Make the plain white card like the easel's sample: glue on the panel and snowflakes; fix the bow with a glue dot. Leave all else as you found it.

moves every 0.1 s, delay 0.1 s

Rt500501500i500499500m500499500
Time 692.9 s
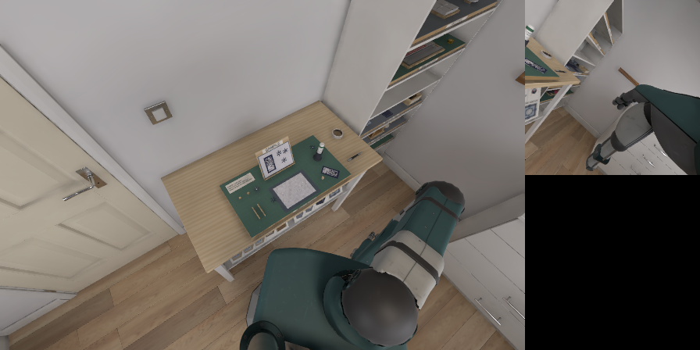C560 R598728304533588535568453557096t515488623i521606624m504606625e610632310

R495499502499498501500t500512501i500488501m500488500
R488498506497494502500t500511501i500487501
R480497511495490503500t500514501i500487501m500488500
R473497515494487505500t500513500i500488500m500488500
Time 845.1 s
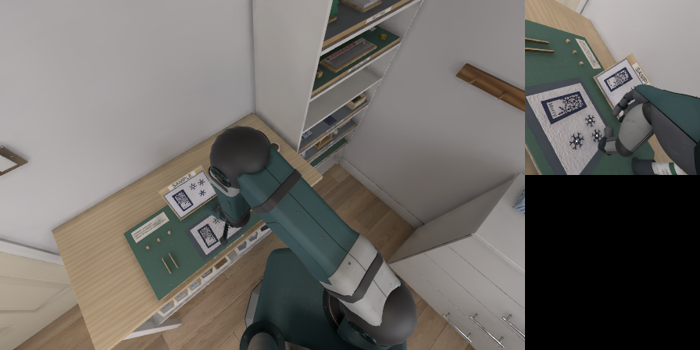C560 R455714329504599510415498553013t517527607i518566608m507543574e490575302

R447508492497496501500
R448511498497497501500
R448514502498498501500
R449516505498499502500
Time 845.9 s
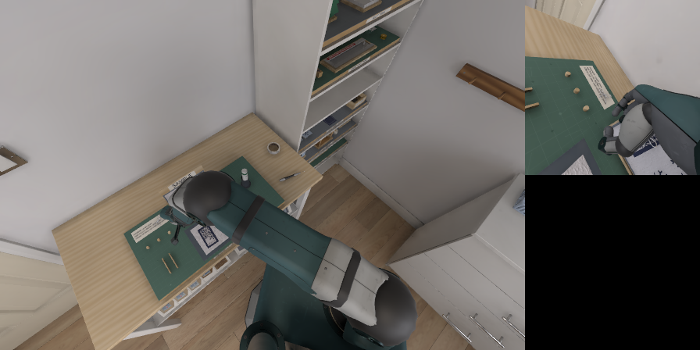C560 R411725328501600502412500547013t517527607i518566608m507543574e476597295

R463512507499500502500
R475508505
R487505503
R495502501
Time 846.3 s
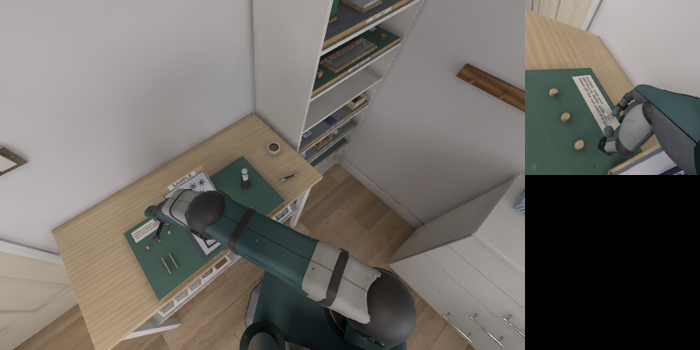C560 R395730331501600500412501547013t517527607i518566608m507543574e474613293

hold
R499499501
hold
hold
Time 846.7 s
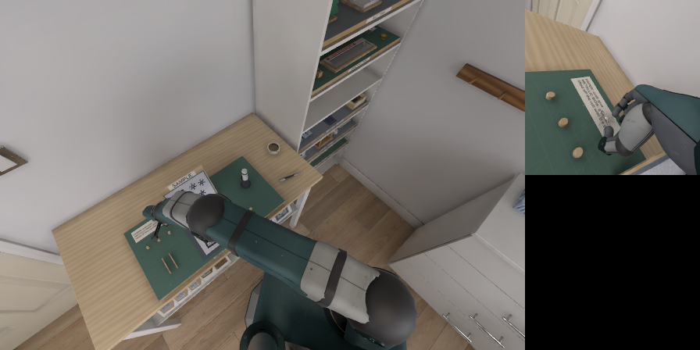C560 R393731331500600500412500547013t517527607i518566608m507543574e473614293

R495506503
R489512506
R489514507
R492511505
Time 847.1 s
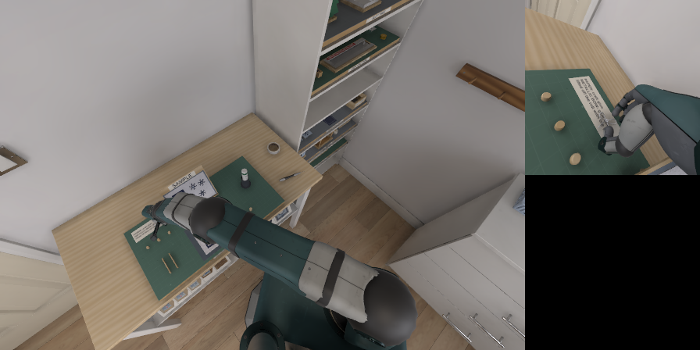C560 R390734333500600500412500547013t517527607i518566608m507543574e474620293

R496509503
R498507501
R500504500
hold
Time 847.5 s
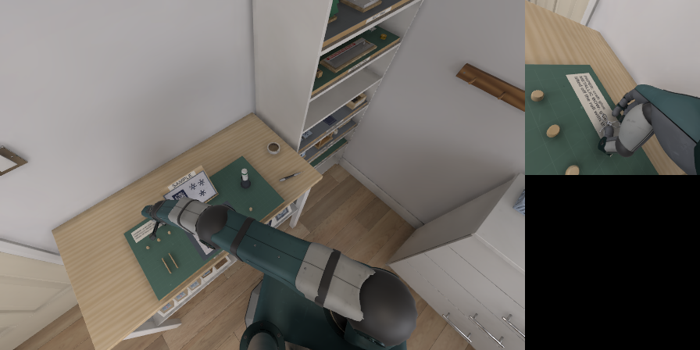C560 R388738334500600500412500547013t517527607i518566608m507543574e475629292

hold
Rt500503499i500495500
hold
R500501500t500503500i500495500
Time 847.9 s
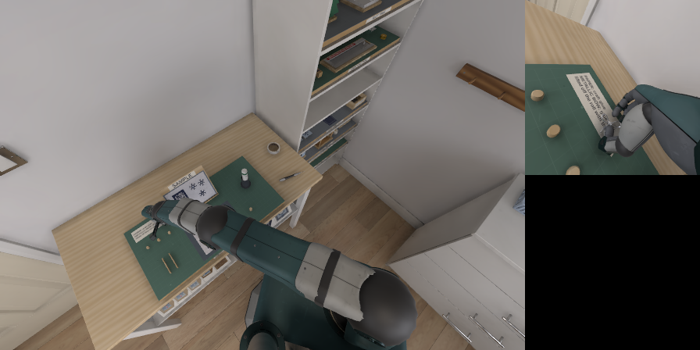C560 R388738334500600500412500547010t517528606i518564608m507543574e475629292

Rt500503500i500495500
Ri500495500
Rt501503500
Rt501503500i501496500
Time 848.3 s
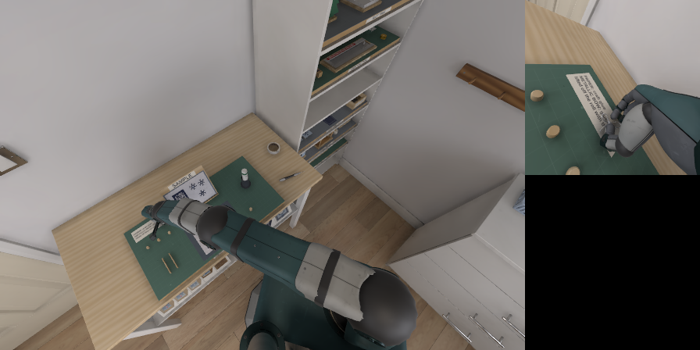C560 R388738334499600500412499547004t517532606i518559607m507543574e475629292

Rt500503500i500496500
Rt500504500i501496501
Ri500496500
Rt500499500i500500499
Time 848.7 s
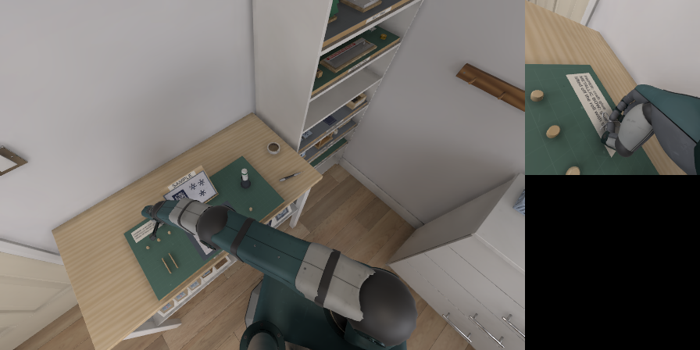C560 R387738334499600500412499547000t518535607i519554608m507543574e475629292

Rt500501498i500498498m500500498
Rt500502498m500500497
Ri500497499m500500497
Rt500503499m500500497
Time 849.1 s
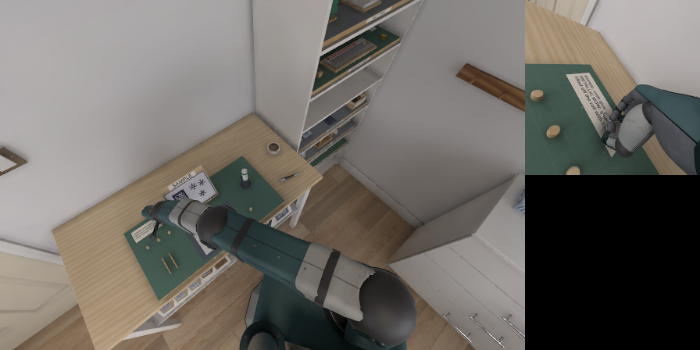C560 R388738334500600500412500547000t518535606i519554607m507543572e475629292

Rm500500497
Rm500500497
R501500500m500500497
R501497500i501497499m500500497
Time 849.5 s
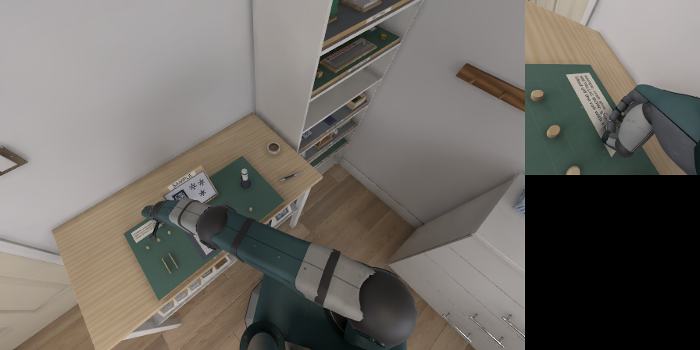C560 R388738334500600500412500547000t517536606i519554607m507544568e475629292

R500492500
R499487500t501503499m500501498
R500485500
R500490500
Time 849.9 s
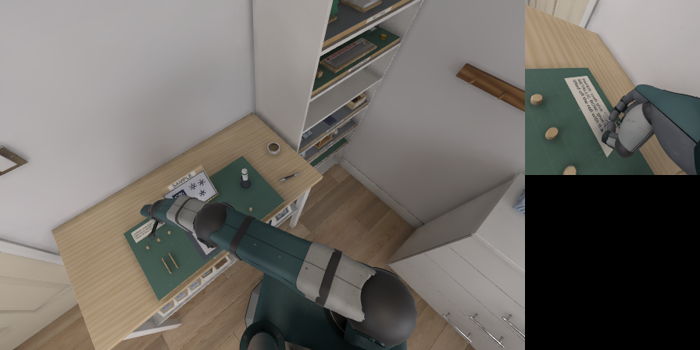C560 R388735334500600500412499547000t518536606i520553607m507544566e474625293

Ri500497498
hold
hold
R512499494499501500500
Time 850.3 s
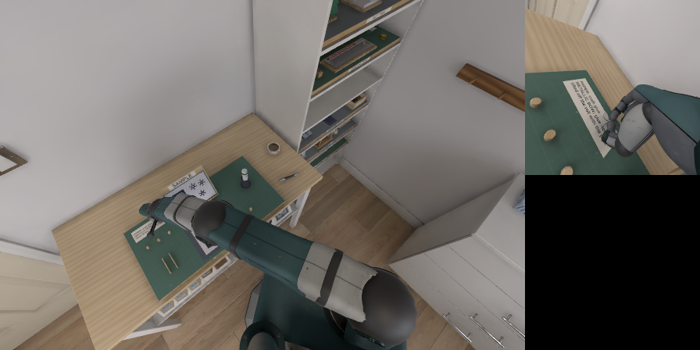C560 R388733334500600500412500547000t518536606i519553607m507545565e474622293

R525499486498503501500
R537499480497505502500
R545499477496507503500
R550499479495509503500
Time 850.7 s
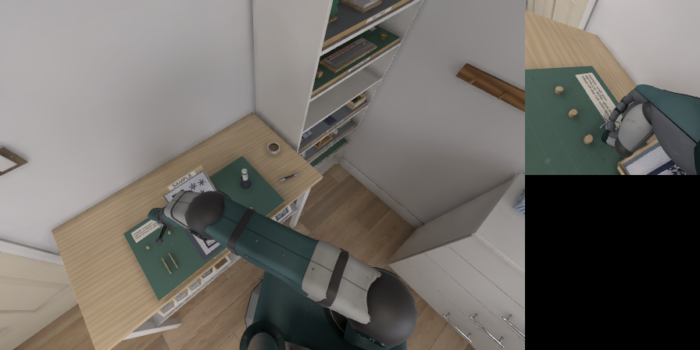C560 R400733328497600497414499552000t518536606i519553607m507545565e474611293

R553499483494511504500
R554499487494513505500
R555499490493514505500
R554499492493515505500
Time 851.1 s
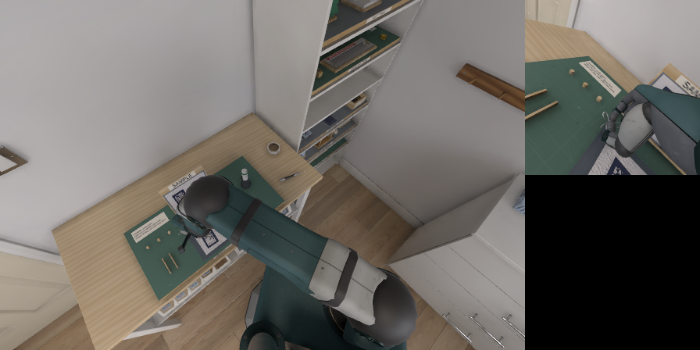C560 R419732321489599491423497564000t518536606i519553607m507545565e476598295

R552500494493515505500
R541500495494513504500
R529500497496509503500
R516500499498505501500
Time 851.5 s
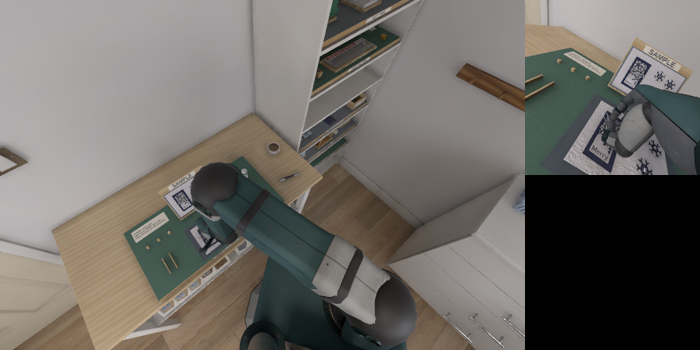C560 R441731317478596485440499580000t518536606i519553607m507545565e480594299

R507501500
hold
hold
hold
hold
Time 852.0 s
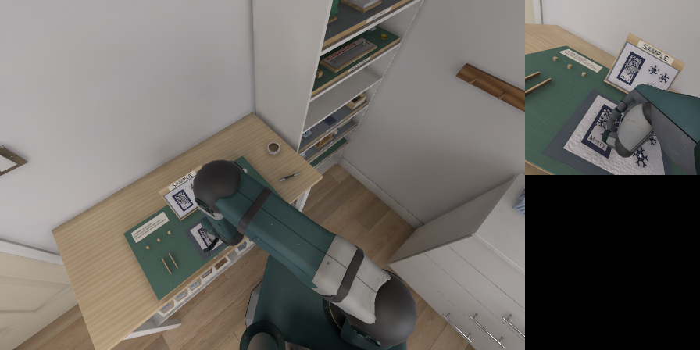C560 R445731317478596484442500582000t518536606i519553607m507545565e481594300

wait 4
R498505502
R496511505501499499500
R497512504
R499509502500500500500t500502500
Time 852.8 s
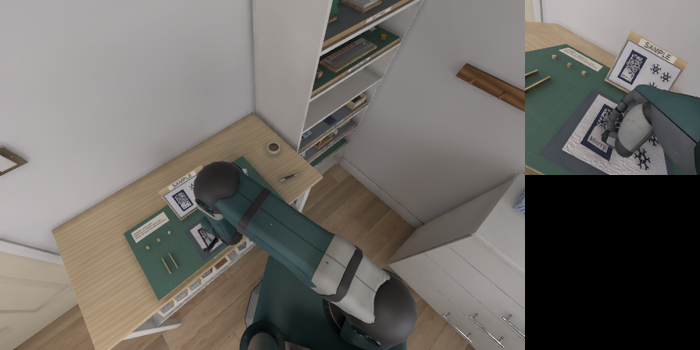C560 R444734318478596485441500581000t518536606i519553607m507545565e480596301

R501505500t500501500i500499500
Rt500499500i500501500
Rt500496501i500503500
Rt500494501i499505500
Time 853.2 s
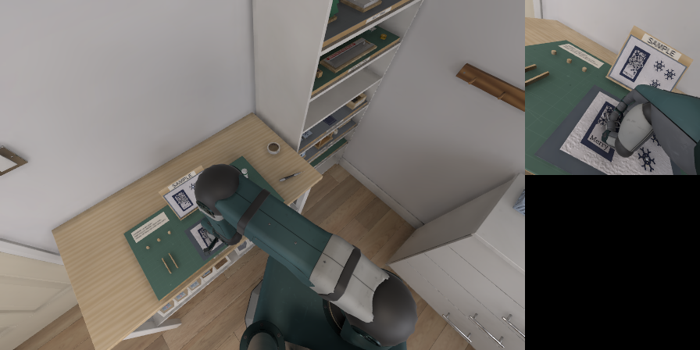C560 R443736318479596485442500581000t518536606i519553607m507545565e480599301

Rt499486500i498516500m500499503
Rt499489499i498514500m500500506
Rt499494499
Rm499500506
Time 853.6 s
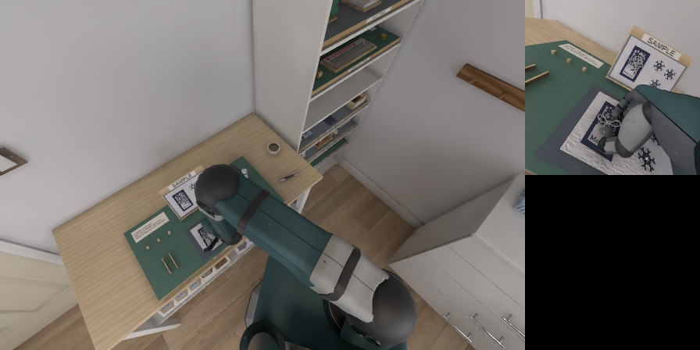C560 R444736318478596485442500581012t518527607i518564607m507544566e480599301

Rt500501501
hold
Rm500500501
Rm500500501
hold
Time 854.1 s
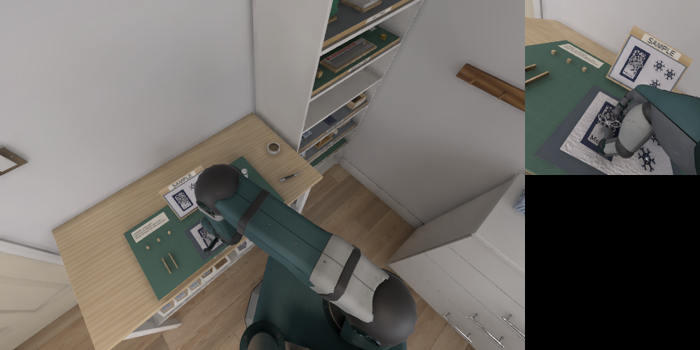C560 R444736318478596485442500581018t517524607i517570607m506544574e480599301

hold
R500494500
R500488500500499499500
R501490499500497497500
R502496498501495495500
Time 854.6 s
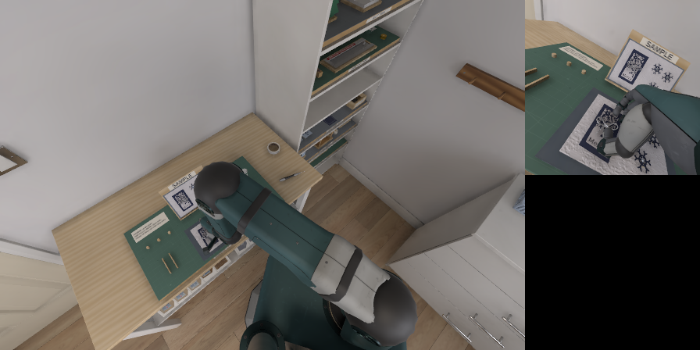C560 R444733318480597485441500581018t517524607i517570607m506544574e480596301

R502499497501495494500
R502499497501495494500
R502499498501494494500
R502499498501494494500
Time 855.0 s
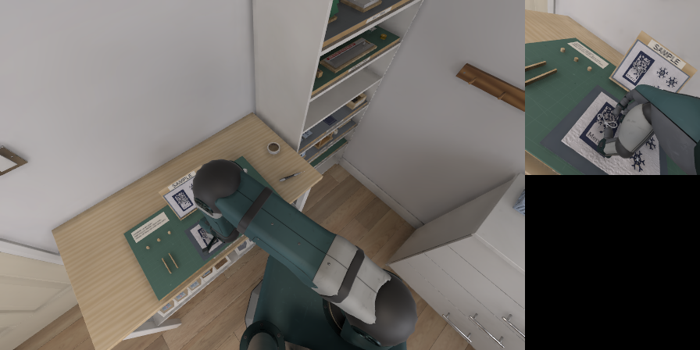C560 R445733317489598484435505575018t517524607i517570607m506544574e481593300

R502499498500494494500
R503499497500494494500
R503499497500494494500
R502499498500494495500
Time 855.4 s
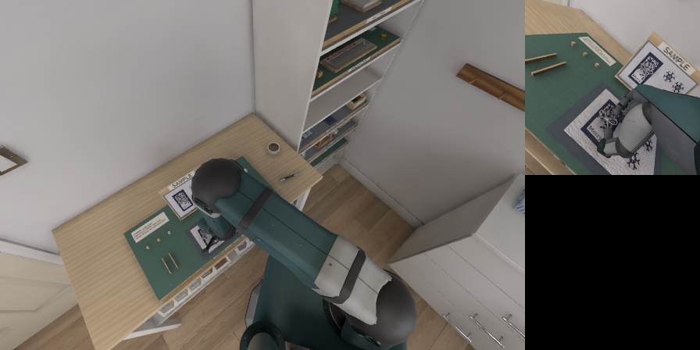C560 R446732316500599485429510569018t517524607i517570607m506544574e481591299

R502499498500494495500
R502499498500494495500
R502499498500494494500
R503499497500494494500
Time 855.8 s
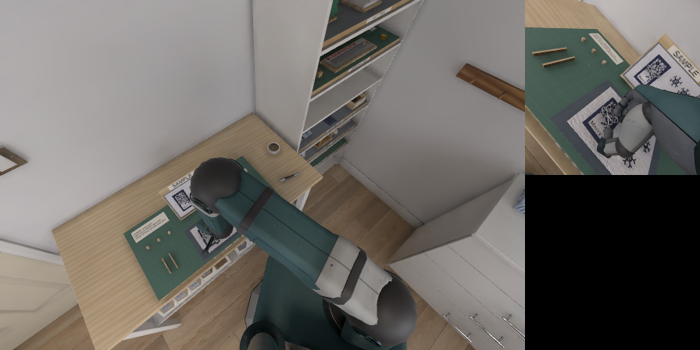C560 R447732315508599485424515563018t517524607i517570607m506544574e481589299

R502499497500494495500
R502500498500494495500
R502502498500495496500
R501504499500496497500
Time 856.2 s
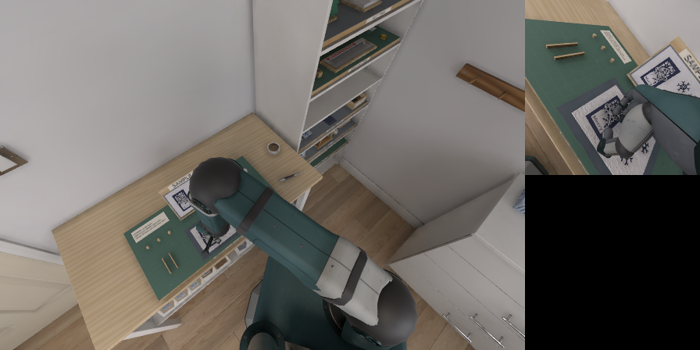C560 R449732314517598486420522556018t517524607i517570607m506544574e481588298

R500505499
R500505499
R500503500
R501501500
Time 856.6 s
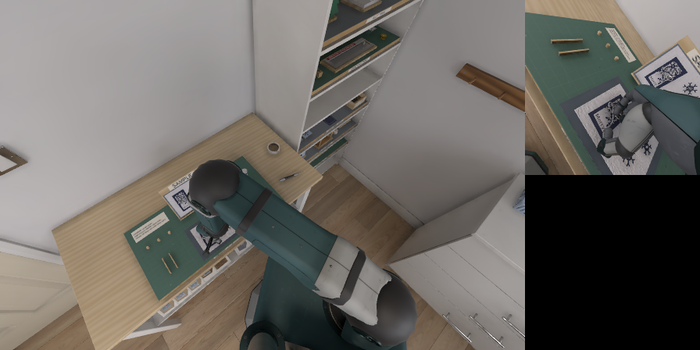C560 R449734314520597487419524553018t517524607i517570607m506544574e480590298

R501501500i500500501
hold
R500501500
hold
R501502500
R501503500
R501504499i500501502
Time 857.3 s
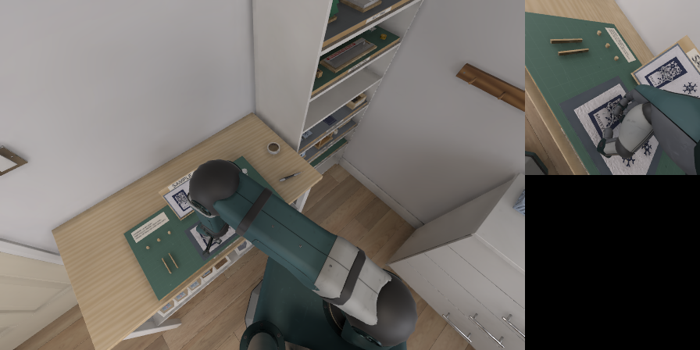C560 R449734314520597487419524553017t517524607i517569607m506544574e480590298

R501505499i499502502
hold
Ri499503503
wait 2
R502481499i499504504
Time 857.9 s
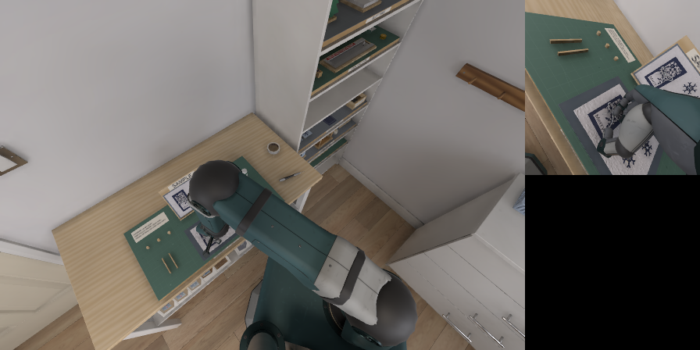C560 R448735314519597487419523554016t517524607i517568606m506544574e480591298

R503457500i499505504
R509448507500502499500i500501500
R518452514500505499500i501498498
R527461522499509499500
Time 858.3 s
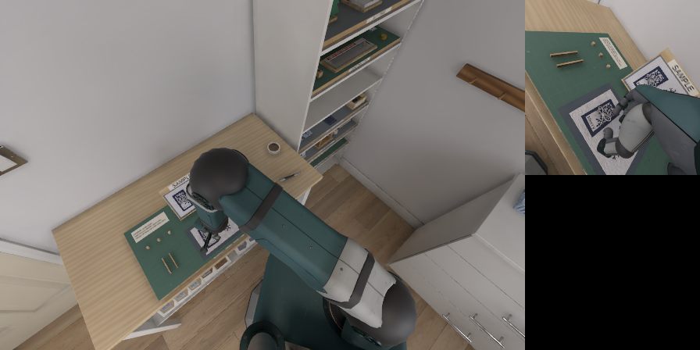C560 R451720315519597487419523554018t517524607i516572610m506544574e485577297

R532470527499511499500
R529481525500509500500
R523490520500507500500
R514496511
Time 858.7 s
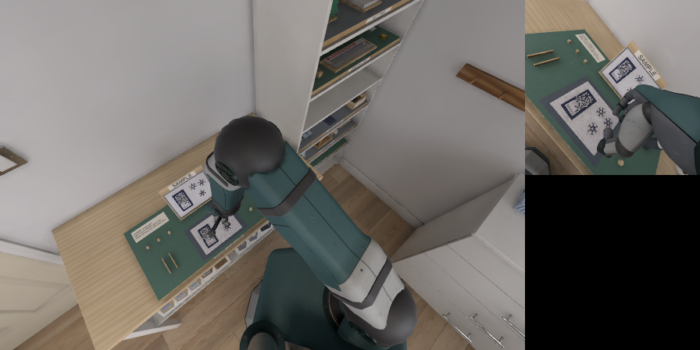C560 R462707324517597484428524565017t517524607i517570608m506544574e496565299

R505499505
hold
R501500501500500500500
hold
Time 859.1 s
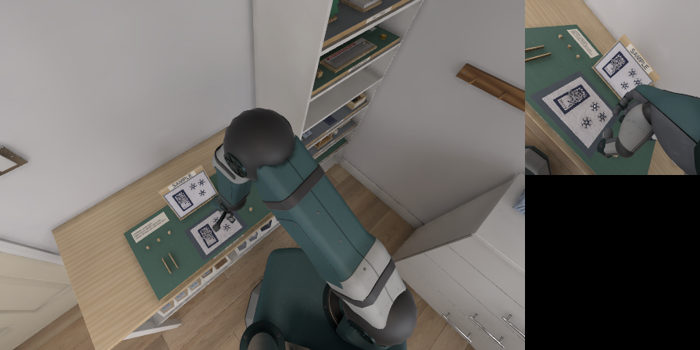C560 R466706327517597483430524567017t517524607i517570608m506544574e499564301

R500500500
hold
hold
hold
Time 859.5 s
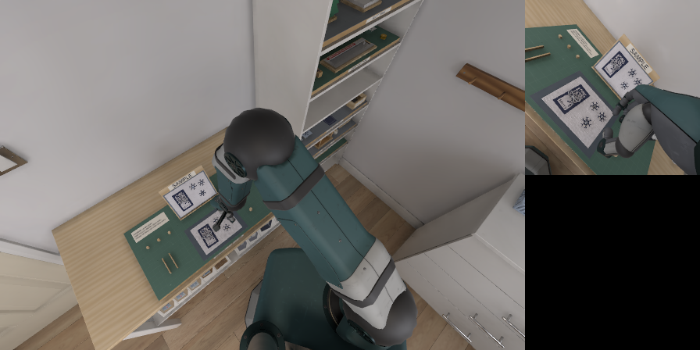C560 R466706327517597483430524567017t517524607i517570608m506544574e499564301

hold
hold
hold
hold
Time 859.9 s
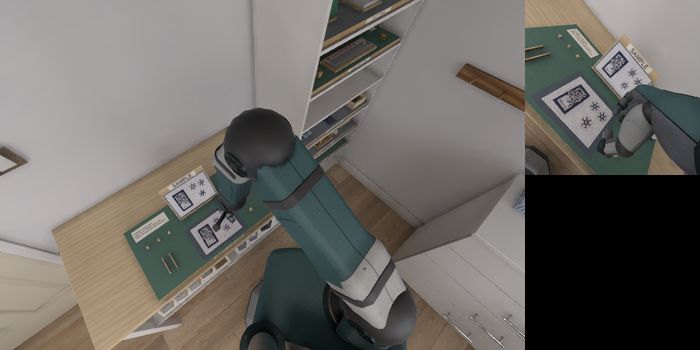C560 R466706327517597483430524567017t517524607i517570608m506544574e499564301

done
